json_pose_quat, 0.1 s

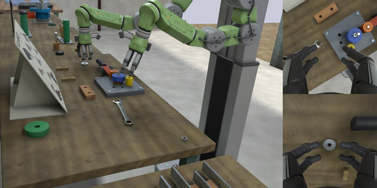R 618 -362 925, 0 0 -100, -3 100 0, 46, tips 18 -31 133, 18 31 131, -18 31 131, -18 -31 131. L 553 128 1026, 25 -17 -95, -56 -83 1, 66, tips 19 41 146, 18 -41 147, -18 -40 146, -18 41 147. Base. Camera 1017 1225 1424, -40 -83 -39, -91 41 7
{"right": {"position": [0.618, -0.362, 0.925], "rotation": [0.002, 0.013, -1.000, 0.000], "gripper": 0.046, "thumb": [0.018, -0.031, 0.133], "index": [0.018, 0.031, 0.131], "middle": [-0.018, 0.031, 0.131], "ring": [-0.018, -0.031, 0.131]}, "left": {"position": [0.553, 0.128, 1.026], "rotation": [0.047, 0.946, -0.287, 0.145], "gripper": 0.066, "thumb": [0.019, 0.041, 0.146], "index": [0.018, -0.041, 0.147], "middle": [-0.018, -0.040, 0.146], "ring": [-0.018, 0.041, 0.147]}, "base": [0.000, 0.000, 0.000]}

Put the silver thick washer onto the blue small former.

{"right": {"position": [0.618, -0.362, 0.911], "rotation": [0.000, 0.013, -1.000, 0.000], "gripper": 0.048, "thumb": [0.018, -0.032, 0.132], "index": [0.018, 0.030, 0.131], "middle": [-0.018, 0.030, 0.131], "ring": [-0.018, -0.030, 0.131]}, "left": {"position": [0.548, 0.183, 1.026], "rotation": [0.029, 0.963, -0.247, 0.101], "gripper": 0.065, "index": [0.018, -0.040, 0.146], "ring": [-0.018, 0.041, 0.146]}}
